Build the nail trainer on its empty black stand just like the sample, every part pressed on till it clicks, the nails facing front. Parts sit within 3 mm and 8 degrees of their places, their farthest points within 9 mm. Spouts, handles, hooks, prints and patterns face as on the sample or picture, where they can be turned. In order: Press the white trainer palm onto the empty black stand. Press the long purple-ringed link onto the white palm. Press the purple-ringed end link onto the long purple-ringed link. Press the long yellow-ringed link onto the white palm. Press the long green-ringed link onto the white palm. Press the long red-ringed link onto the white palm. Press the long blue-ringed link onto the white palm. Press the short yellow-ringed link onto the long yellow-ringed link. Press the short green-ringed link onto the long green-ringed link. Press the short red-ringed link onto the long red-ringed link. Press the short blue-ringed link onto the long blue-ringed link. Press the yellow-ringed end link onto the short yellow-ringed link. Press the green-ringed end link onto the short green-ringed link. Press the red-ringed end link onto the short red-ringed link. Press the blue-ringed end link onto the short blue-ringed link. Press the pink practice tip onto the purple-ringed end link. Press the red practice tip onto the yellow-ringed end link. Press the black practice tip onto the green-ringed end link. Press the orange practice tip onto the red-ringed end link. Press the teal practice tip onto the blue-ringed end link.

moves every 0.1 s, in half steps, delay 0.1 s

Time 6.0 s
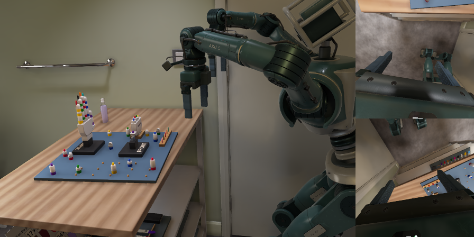C518 R538561584500600500455500411110e598519628 L510571495500600501545499589110e560529439

hold
R500496500 L500496500
R500484500e500484500 L500484500e500484500
R500470500e500468500 L500470500e500468500
R500456500e500458500 L500456500e500458500
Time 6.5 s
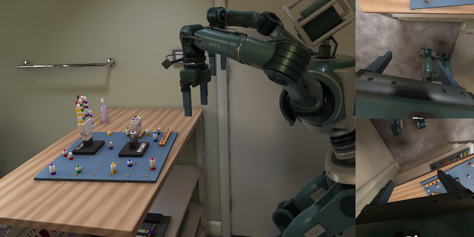C518 R538559584500600500455500411110e598518628 L510568495500600501545499589110e560528439

R500448500e500456497 L500448500e500452503
R500448500e500454497 L500448500e500452503
R500456500e500456500 L500456500e500456500
R500458500e500456500 L500458500e500458500
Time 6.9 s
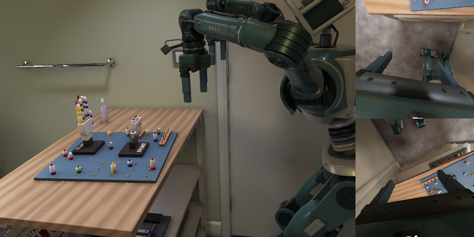C518 R538548584500600500455500411110e598508628 L510558495500600501545499589110e560518439

R500460500e500458500 L500460500e500458500
R500458500e500458500 L500458500e500458500
R500458500e500458500 L500458500e500458500
R500460500e500458500 L500460500e500458500
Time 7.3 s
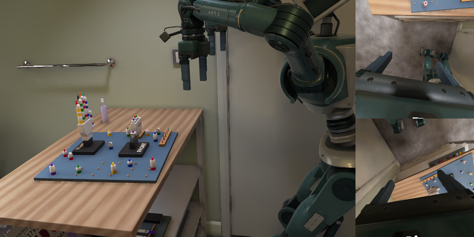C518 R538539584500600500455500411110e598499628 L510549495500600501545499589110e560509439

R500464500e500460503 L500464500e498462499
R500474500e499464504 L500474500e498468496
R500488500 L500488500
hold
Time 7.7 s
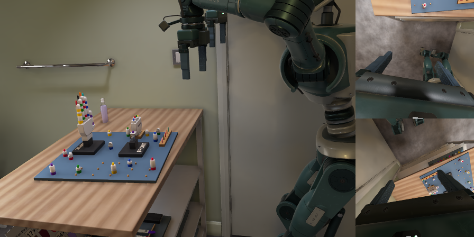C518 R538532584500600500455501411110e598490628 L510542495500600501545499589110e560501439

hold
hold
hold
hold
B502500505
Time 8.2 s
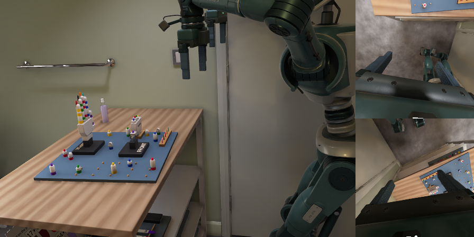C518 R538532584500600500455500411110e598490628 L511542495500600501545499589110e560501439

B505500513
B510500522
B514500531
B517500541
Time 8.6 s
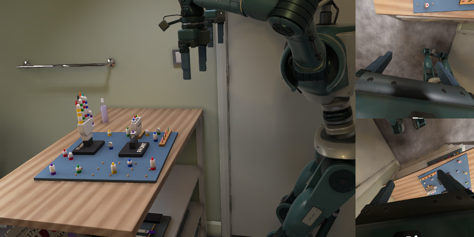C518 R535532581500600500458500409110e593490628 L511542491500600501542499591110e562501437

B520500549
B523500556
B527500563
B529500569
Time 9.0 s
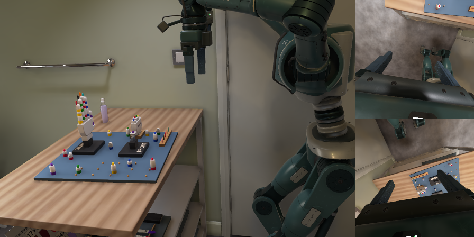C518 R523532571500600500471500404110e574490625 L511542478500600501529499596110e569501432

B531501574
B533501578
B534501580
B534501582
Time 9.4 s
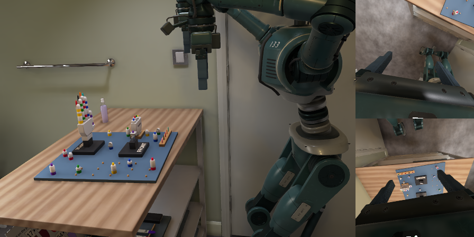C518 R507532552500600500492500400110e545490615 L515542459499600501508499600110e582501426

B535501584
B535501583
B534501581
B533501580
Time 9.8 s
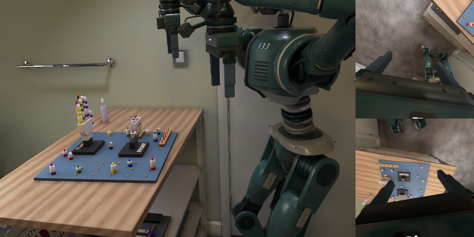C518 R494532527500600501517501401110e516490598 L524542438499600501483499599110e597501423

B532501575
B531501572
B528501566
B525500560
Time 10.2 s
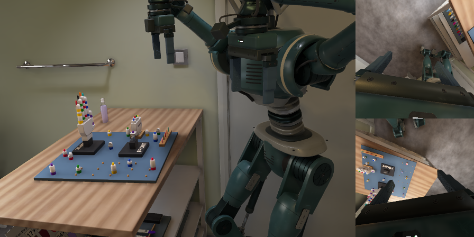C518 R488532501500600501538501408110e493490575 L538542422499600501462499592110e612501423

B522500553
B518500544
B515500536
B511500527
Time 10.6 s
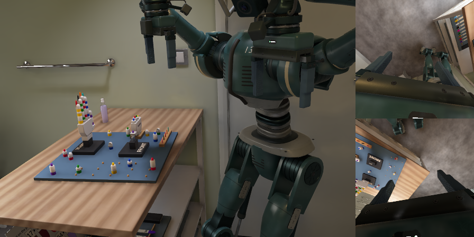C518 R487532482500600501553501415110e481490556 L549542412499600501447499585110e622501425

B508500518
B504500509
hold
hold
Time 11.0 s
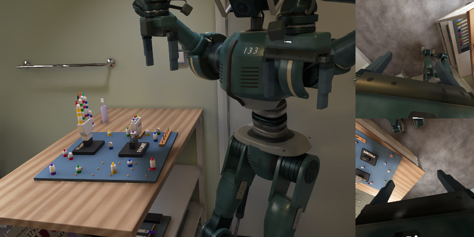C518 R488532475500600501558501418110e477490548 L554542409499600501442499582110e626501426

hold
hold
hold
R496508515500508500460
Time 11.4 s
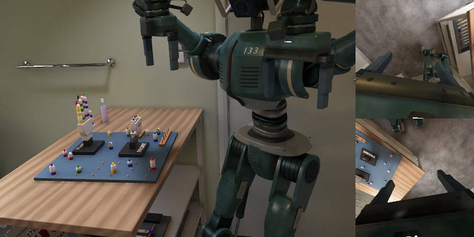C518 R488532475500600500558500418110e477490549 L554542409499600500442499582110e626501426

R490516533500516500460
R480528558500530500460
R472538580500544500460
R468544595500550500460e472500600
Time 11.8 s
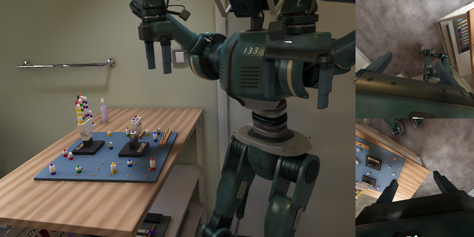C518 R485537484500600500543501410086e473490556 L554542409499600501442499582110e626501426

R469546600500552500463e478502605
R469546600500554500500e482510603
R468548599500554500500e485518603
R468548599501554498500e491524602
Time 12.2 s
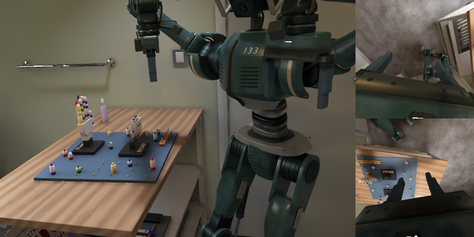C518 R478547505499600500506500400050e468491577 L554542409499600501442499582110e626501426

R469548600501552498500e496528602
R468548599500552500500e502536601
R466548601500554500500e506546602
R466548601501554498500e503566599
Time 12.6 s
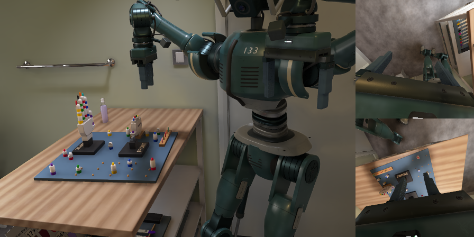C518 R470558529500600499462499407044e467500605 L554542409499600501442499582110e626501426

R468548599503554500500e503584599
R468550599502552501500e511598593
R468552599502552501500e522606591
R466552601503554500500
